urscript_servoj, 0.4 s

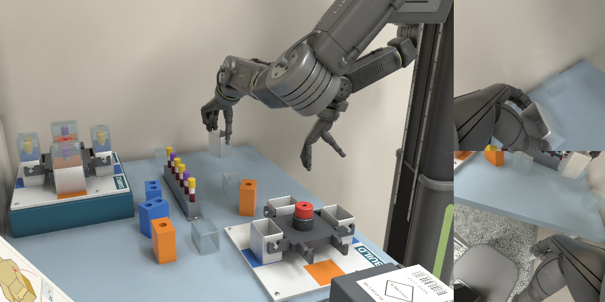R joints -51 12 -14 120 3 -51 22, 119 -130 837, -39 22 -90, 92 1 -39, 81, tips 13 -10 103, 18 89 104, 3 90 105, -11 90 102, -24 88 86. L joints 38 15 -79 92 25 -53 25, 409 -98 929, 0 0 -100, -59 81 0, 52, tips 13 -6 105, 20 -71 105, 6 -71 105, -8 -34 51, -18 -33 46. Torso joints 920. Base. Camera 383 956 1287, 1 -93 -36, -100 -1 0
servoj([-0.8947, 0.2084, -0.2385, 2.0922, 0.0539, -0.8892, 0.3788]) # right
rq_move(0) # right
set_thumb([0.013, -0.010, 0.103]) # right
set_index([0.018, 0.089, 0.104]) # right
set_middle([0.003, 0.090, 0.105]) # right
set_ring([-0.011, 0.090, 0.102]) # right
set_little([-0.024, 0.088, 0.086]) # right
servoj([0.6626, 0.2585, -1.3777, 1.6082, 0.4443, -0.9201, 0.4313]) # left
rq_move(89) # left
set_thumb([0.013, -0.006, 0.105]) # left
set_index([0.020, -0.071, 0.105]) # left
set_middle([0.006, -0.071, 0.105]) # left
set_ring([-0.008, -0.034, 0.051]) # left
set_little([-0.018, -0.033, 0.046]) # left
set_torso([0.920])
set_base([0.000, 0.000, 0.0000])

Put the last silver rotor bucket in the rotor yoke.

servoj([-0.8953, 0.2081, -0.2384, 2.0931, 0.0530, -0.8894, 0.3789]) # right
servoj([0.5176, 0.5671, -1.2757, 2.0366, 0.2528, -1.1174, 0.7144]) # left
rq_move(135) # left
set_thumb([0.015, -0.033, 0.100]) # left
set_index([0.019, -0.056, 0.104]) # left
set_middle([0.005, -0.059, 0.103]) # left
set_ring([-0.008, -0.035, 0.048]) # left
set_little([-0.018, -0.034, 0.043]) # left
